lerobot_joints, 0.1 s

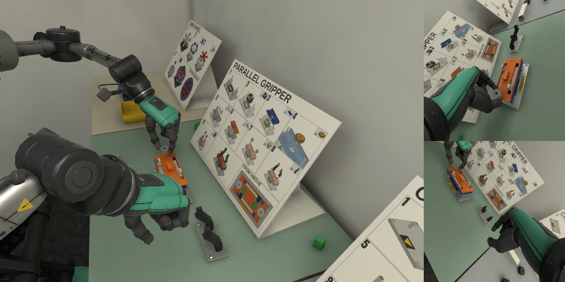R joints -11 83 29 131 85 -65 9, 421 -272 981, 0 0 -100, 87 50 0, 7, tips 15 31 124, 15 63 125, 7 44 74, -10 40 66, -21 39 60. L joints 86 50 -83 116 67 -55 25, 489 54 911, 2 -2 -100, -71 70 -3, 12, tips 15 -27 124, 15 -65 126, 7 -44 63, -10 -42 56, -22 -41 51. Torso joints 226. Base. Camera 406 -577 1342, 27 79 -55, 95 -31 2
{"right_j1.pos": -11.2, "right_j2.pos": 82.6, "right_j3.pos": 28.7, "right_j4.pos": 131.2, "right_j5.pos": 85.3, "right_j6.pos": -65.0, "right_j7.pos": 8.9, "right_grip.pos": 8, "right_thumb_x.pos": 14.6, "right_thumb_y.pos": 30.9, "right_thumb_z.pos": 124.0, "right_index_x.pos": 15.4, "right_index_y.pos": 63.0, "right_index_z.pos": 125.3, "right_middle_x.pos": 6.6, "right_middle_y.pos": 43.7, "right_middle_z.pos": 73.8, "right_ring_x.pos": -10.1, "right_ring_y.pos": 40.0, "right_ring_z.pos": 65.9, "right_little_x.pos": -21.0, "right_little_y.pos": 38.6, "right_little_z.pos": 59.8, "left_j1.pos": 86.2, "left_j2.pos": 50.3, "left_j3.pos": -83.4, "left_j4.pos": 115.9, "left_j5.pos": 66.5, "left_j6.pos": -55.0, "left_j7.pos": 25.2, "left_grip.pos": 13, "left_thumb_x.pos": 15.2, "left_thumb_y.pos": -27.1, "left_thumb_z.pos": 124.3, "left_index_x.pos": 15.0, "left_index_y.pos": -64.7, "left_index_z.pos": 125.8, "left_middle_x.pos": 6.9, "left_middle_y.pos": -44.4, "left_middle_z.pos": 62.9, "left_ring_x.pos": -9.6, "left_ring_y.pos": -42.0, "left_ring_z.pos": 56.1, "left_little_x.pos": -21.7, "left_little_y.pos": -41.4, "left_little_z.pos": 50.9, "t1.pos": 226.3, "forward.pos": 0.0, "left.pos": 0.0, "turn_left.pos": 0.0}

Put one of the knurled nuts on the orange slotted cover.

{"right_j1.pos": -11.2, "right_j2.pos": 82.6, "right_j3.pos": 28.8, "right_j4.pos": 131.2, "right_j5.pos": 85.2, "right_j6.pos": -65.0, "right_j7.pos": 8.9, "right_grip.pos": 7, "right_thumb_x.pos": 14.7, "right_thumb_y.pos": 30.7, "right_thumb_z.pos": 124.0, "right_index_x.pos": 15.3, "right_index_y.pos": 62.8, "right_index_z.pos": 125.2, "right_middle_x.pos": 6.6, "right_middle_y.pos": 43.7, "right_middle_z.pos": 73.9, "right_ring_x.pos": -10.2, "right_ring_y.pos": 39.9, "right_ring_z.pos": 65.9, "right_little_x.pos": -20.7, "right_little_y.pos": 38.6, "right_little_z.pos": 59.8, "left_j1.pos": 86.2, "left_j2.pos": 50.3, "left_j3.pos": -83.4, "left_j4.pos": 116.0, "left_j5.pos": 66.5, "left_j6.pos": -55.0, "left_j7.pos": 25.2, "left_grip.pos": 18, "left_thumb_x.pos": 15.2, "left_thumb_y.pos": -23.7, "left_thumb_z.pos": 124.3, "left_index_x.pos": 15.0, "left_index_y.pos": -68.2, "left_index_z.pos": 125.8, "left_middle_x.pos": 6.9, "left_middle_y.pos": -44.4, "left_middle_z.pos": 62.8, "left_ring_x.pos": -9.8, "left_ring_y.pos": -41.4, "left_ring_z.pos": 56.6, "left_little_x.pos": -21.3, "left_little_y.pos": -41.5, "left_little_z.pos": 50.8, "t1.pos": 226.3, "forward.pos": 0.0, "left.pos": -0.1, "turn_left.pos": 0.0}
